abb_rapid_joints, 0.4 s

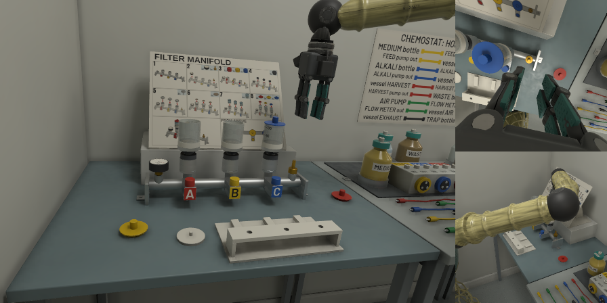R joints 145 61 35 110 111 78 -116, 659 -422 255, 1 1 -100, -48 -88 -1, 34. Torso joints 615. Camera 227 265 362, 70 -65 -29, -66 -75 8
MoveAbsJ [145.0,61.1,35.0,110.3,110.8,78.2,-116.2], vmax, fine, tool0;
g_MoveTo 34.3;
Set_torso [614.9];

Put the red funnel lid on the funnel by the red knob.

MoveAbsJ [146.7,69.7,28.3,114.4,102.8,77.0,-117.8], vmax, fine, tool0;
Set_torso [615.7];
